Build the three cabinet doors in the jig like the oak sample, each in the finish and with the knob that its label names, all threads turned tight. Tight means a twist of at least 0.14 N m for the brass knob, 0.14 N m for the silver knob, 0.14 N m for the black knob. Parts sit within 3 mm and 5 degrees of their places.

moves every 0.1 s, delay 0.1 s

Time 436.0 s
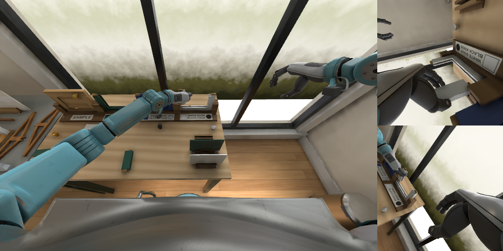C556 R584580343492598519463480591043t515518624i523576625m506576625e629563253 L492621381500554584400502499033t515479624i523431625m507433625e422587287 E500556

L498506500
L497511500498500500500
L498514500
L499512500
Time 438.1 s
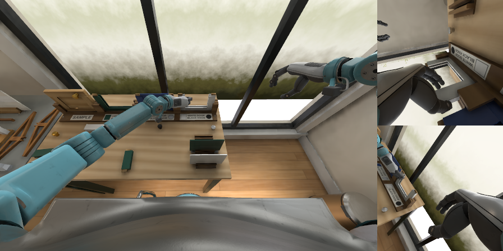C556 R584580343492598519463480591043t515518624i523576625m506576625e629563253 L491627378500556583400502499043t514484624i524426625m507427625e421589286 E500556

L489488468495494495500t501501500i500496500m500495500
L480492464491490491500
L470498460486485487500
L463503458483481484500t500501500
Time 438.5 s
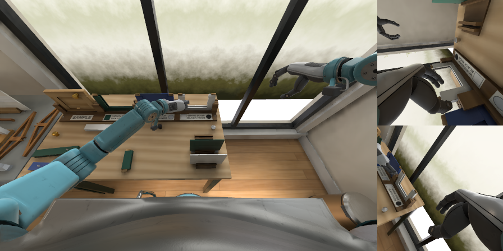C556 R584580343492598519463480591043t515518624i523576625m506576625e629563253 L485623364497564577401511488047t515484624i524422625m507422625e415596275 E500556

L459505457481478482500e484518449
L458506457480478482500e485514448
L459508456480478482500
L459509457480479482500
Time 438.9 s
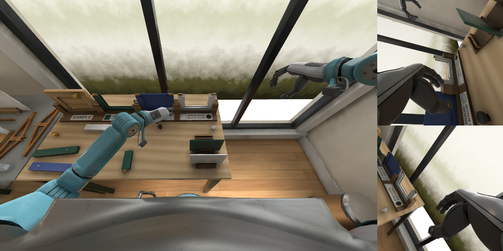C556 R584580343492598519463480591043t515518624i523576625m506576625e629563253 L467626345496584555415526454048t515485624i524422625m507421625e407602255 E500556

L458510457480479481500
L458512457480479482500
L458513457480479482500
L458513457481478482500
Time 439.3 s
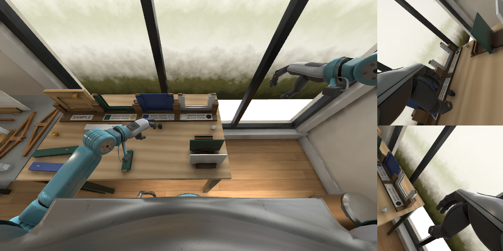C556 R584580343492598519463480591043t515518624i523576625m506576625e629563253 L450630325507595529442528423048t515485624i524422625m507421625e399601234 E500556

L457514457481478482500e489483451
L457514456480479482500e491480454
L459513458481480483500
L462512461483482485500
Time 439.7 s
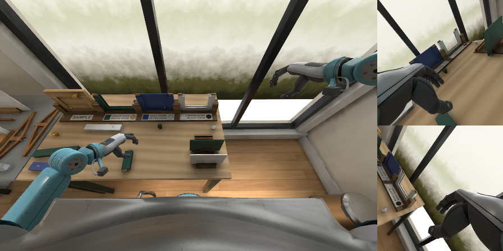C556 R584580343492598519463480591043t515518624i523576625m506576625e629563253 L433636306528596507475514404048t515485624i524422625m507421625e394594213 E500556

L471510470487486488500
L480507481491490492500
L490504491495495496500
hold
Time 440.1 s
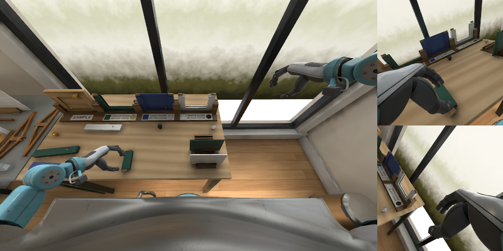C556 R584580343492598519463480591043t515518624i523576625m506576625e629563253 L423639295542591498495500400048t515485624i524422625m507421625e392586201 E500556

hold
hold
B500503500
B500509500
B500518500
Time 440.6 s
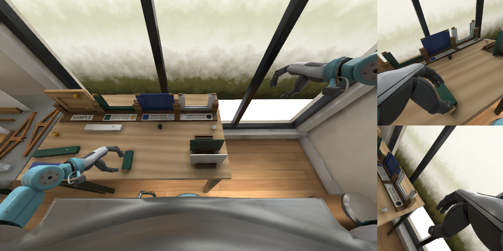C556 R584580343492598519463480591043t515518624i523576625m506576625e629563253 L422639294542591497495499400048t515485624i524422625m507421625e391586201 E500556

B500529500
B500538501
B500546501
B500552500
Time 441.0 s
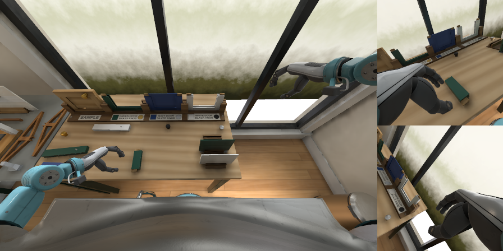C556 R584580343492598519463480591043t515518624i523576625m506576625e631563253 L422639294542591497495499400048t515485624i524422625m507421625e394586201 E500556

B500558500
B500562501
B500565501
B500567501
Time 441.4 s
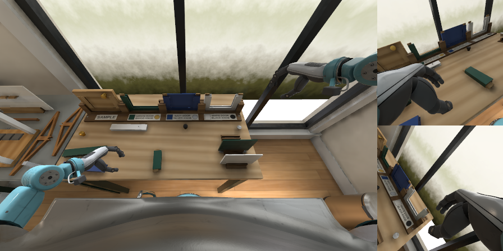C556 R584580343492598519463480591043t515518624i523576625m506576625e633563253 L422639294542591497495499400048t515485624i524422625m507421625e395586201 E500556

B501567501
B501565500
B500562500
B500558501
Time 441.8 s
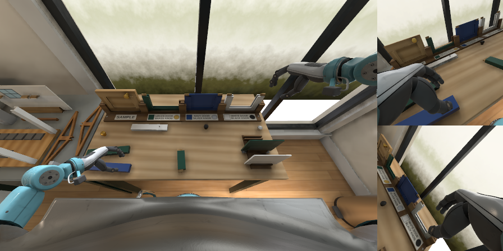C556 R584580343492598519463480591043t515518624i523576625m506576625e633563253 L423639294542591497495499400048t515485624i524422625m507421625e395586201 E500556

B500552501
B500545500
B500537500
B500528500
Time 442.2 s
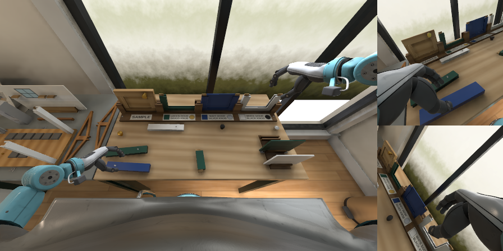C556 R585579343492598519463480591043t515518624i523576625m506576625e632563253 L423639294543590497495499400048t515485624i524422625m507421625e394586201 E500556

B500519500
B500510500
hold
hold
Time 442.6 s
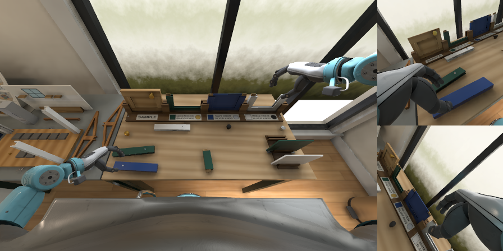C556 R585579343492598519463480591043t515518624i523576625m506576625e630563253 L423639294543590497495499400048t515485624i524422625m507421625e392586201 E500556

hold
hold
hold
hold
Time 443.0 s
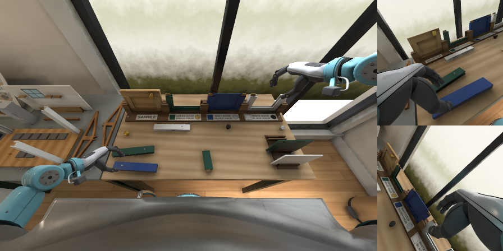C556 R584580343492598519463480591043t515518624i523576625m506576625e629563253 L423639294542591497495499400048t515485624i524422625m507421625e392586201 E500556

hold
L500503500
L499506500
L499508500501500500500
L499507500
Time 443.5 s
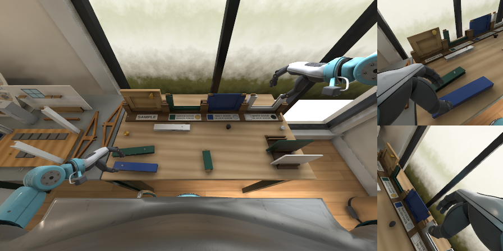C556 R584580343492598519463480591043t515518624i523576625m506576625e629563253 L422641294542591497495499400048t515485624i524422625m507421625e392586201 E500556

L499505500
hold
hold
hold
L501504500
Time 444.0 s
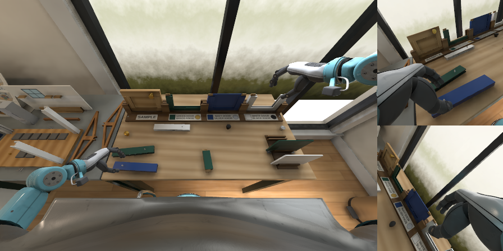C556 R584580343492598519463480591043t515518624i523576625m506576625e629563253 L422643294542591498495500400048t515485624i524422625m507421625e392587201 E500556

L501510500
L500517501
L500521501500501500500
L500521500
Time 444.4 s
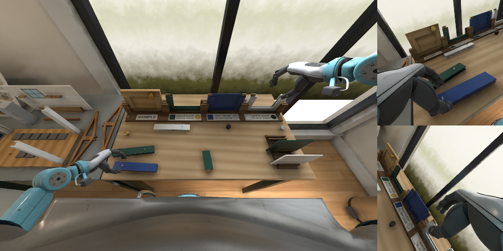C556 R584580343492598519463480591043t515518624i523576625m506576625e629563253 L422648295542591498495500400048t515485624i524422625m507421625e393588202 E500556

L500518500t500497500i500503500m499503500
L500513500t500495500i500505500m499505500
L500508500t500495500
L500504500t500495500i500505500m500505500
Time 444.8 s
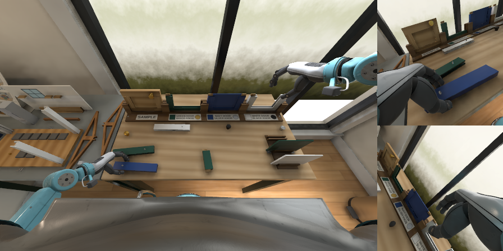C556 R584580343492598519463480591043t515518624i523576625m506576625e629563253 L422654295542591498494500400042t515482624i524425625m506425625e394590204 E500556

Lt500496500i500505500m500505500
Lt500496500i500505500
Lt500501500i501500500m500505500
Li500499500m500505500
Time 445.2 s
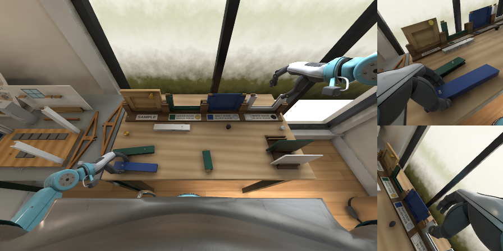C556 R584580343492598519463480591043t515518624i523576625m506576625e629563253 L422655295542591498494500400035t515479625i524429626m506429625e394590204 E500556

Lm500502500
Lt501482496i499509498m500505498
L500500499t503466490i498517496m499512495
L500495499t504457482i497522493m499518492
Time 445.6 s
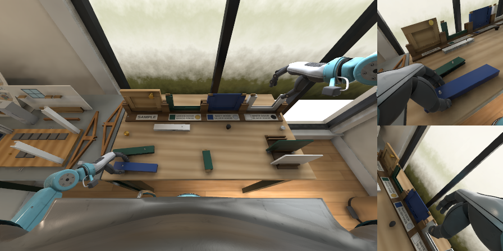C556 R584580343492598519463480591043t515518624i523576625m506576625e629563253 L422655295542591498494500400033t515478624i524430625m506431625e394590204 E500556

L500488500t504462485i498520494m499517493
L500477501t503469489i498518495m500514494
L500471501t503472491i499517496m500514495
L500474500t503468488i498519495m499516494
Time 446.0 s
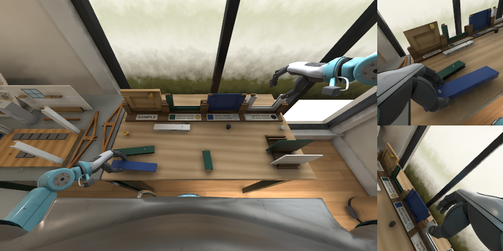C556 R584580343492598519463480591043t515518624i523576625m506576625e629563253 L422648295542591498494500400031t515476624i524429625m507431625e393589203 E500556

L500482500t504464486i497521494m499517493
L500491500t505460483i497523493m499519492
hold
hold
